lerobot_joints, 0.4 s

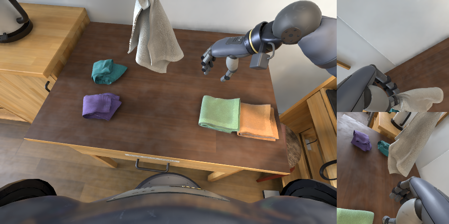R joints 62 57 -58 124 78 -68 7, 453 -144 957, -1 0 -100, 57 82 0, 40, tips 15 20 124, 21 74 125, 4 75 125, -12 75 122, -28 77 110. L joints 137 23 -112 101 96 -72 76, 528 48 1163, 0 0 -100, -100 -3 0, 3, tips 13 -37 125, 22 -53 126, 5 -57 124, -12 -50 121, -28 -51 110. Torso joints 655. Base. Head 0 62. Camera 114 0 1347, 47 0 -88, 0 -100 0
{"right_j1.pos": 62.4, "right_j2.pos": 57.2, "right_j3.pos": -58.0, "right_j4.pos": 123.8, "right_j5.pos": 78.3, "right_j6.pos": -68.0, "right_j7.pos": 6.9, "right_grip.pos": 41, "right_thumb_x.pos": 14.9, "right_thumb_y.pos": 19.6, "right_thumb_z.pos": 124.0, "right_index_x.pos": 20.8, "right_index_y.pos": 73.9, "right_index_z.pos": 125.1, "right_middle_x.pos": 3.6, "right_middle_y.pos": 74.8, "right_middle_z.pos": 124.9, "right_ring_x.pos": -12.5, "right_ring_y.pos": 74.8, "right_ring_z.pos": 121.7, "right_little_x.pos": -27.6, "right_little_y.pos": 77.4, "right_little_z.pos": 109.6, "left_j1.pos": 137.5, "left_j2.pos": 23.0, "left_j3.pos": -112.0, "left_j4.pos": 100.7, "left_j5.pos": 96.3, "left_j6.pos": -71.9, "left_j7.pos": 76.2, "left_grip.pos": 3, "left_thumb_x.pos": 12.7, "left_thumb_y.pos": -37.0, "left_thumb_z.pos": 124.6, "left_index_x.pos": 21.7, "left_index_y.pos": -52.6, "left_index_z.pos": 125.8, "left_middle_x.pos": 4.5, "left_middle_y.pos": -57.2, "left_middle_z.pos": 124.4, "left_ring_x.pos": -12.1, "left_ring_y.pos": -49.6, "left_ring_z.pos": 121.1, "left_little_x.pos": -28.0, "left_little_y.pos": -50.8, "left_little_z.pos": 109.6, "t1.pos": 655.0, "forward.pos": 0.0, "left.pos": 0.0, "turn_left.pos": 0.0, "pan.pos": 0.0, "tilt.pos": 62.0}

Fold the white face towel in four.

{"right_j1.pos": 62.4, "right_j2.pos": 57.2, "right_j3.pos": -58.0, "right_j4.pos": 123.8, "right_j5.pos": 78.4, "right_j6.pos": -67.9, "right_j7.pos": 6.9, "right_grip.pos": 42, "right_thumb_x.pos": 15.0, "right_thumb_y.pos": 19.3, "right_thumb_z.pos": 124.0, "right_index_x.pos": 21.5, "right_index_y.pos": 74.1, "right_index_z.pos": 125.1, "right_middle_x.pos": 3.7, "right_middle_y.pos": 74.8, "right_middle_z.pos": 124.9, "right_ring_x.pos": -12.5, "right_ring_y.pos": 74.6, "right_ring_z.pos": 121.6, "right_little_x.pos": -27.6, "right_little_y.pos": 77.2, "right_little_z.pos": 109.6, "left_j1.pos": 138.8, "left_j2.pos": 17.2, "left_j3.pos": -113.8, "left_j4.pos": 97.4, "left_j5.pos": 98.0, "left_j6.pos": -79.2, "left_j7.pos": 90.4, "left_grip.pos": 0, "left_thumb_x.pos": 19.5, "left_thumb_y.pos": -72.5, "left_thumb_z.pos": 106.7, "left_index_x.pos": 19.1, "left_index_y.pos": -33.0, "left_index_z.pos": 116.3, "left_middle_x.pos": 4.8, "left_middle_y.pos": -49.5, "left_middle_z.pos": 121.1, "left_ring_x.pos": -12.0, "left_ring_y.pos": -49.5, "left_ring_z.pos": 121.1, "left_little_x.pos": -28.0, "left_little_y.pos": -50.8, "left_little_z.pos": 109.6, "t1.pos": 655.0, "forward.pos": -0.1, "left.pos": 0.0, "turn_left.pos": 0.0, "pan.pos": 0.0, "tilt.pos": 62.0}
